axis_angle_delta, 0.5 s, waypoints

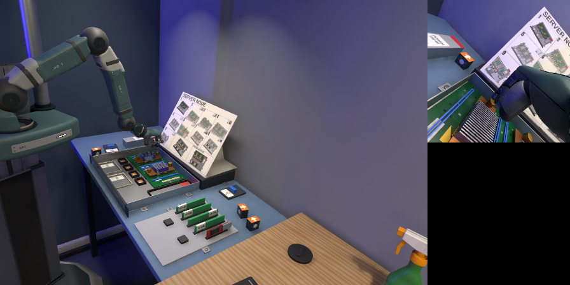R 203 556 912, 7 25 -96, 26 93 26, 0, tips 21 44 80, 17 47 124, 6 44 75. Base. Camera 1090 -450 1548, -45 80 -40, 85 52 9

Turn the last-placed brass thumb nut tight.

position: 0.4 0.5 -2.0; rotation: -0.67 -0.41 -0.62 0.1; thumb: 0.1 0.0 0.0; index: 0.0 0.0 0.0; middle: 0.0 0.0 0.0
base: 0.0 0.0 0.1
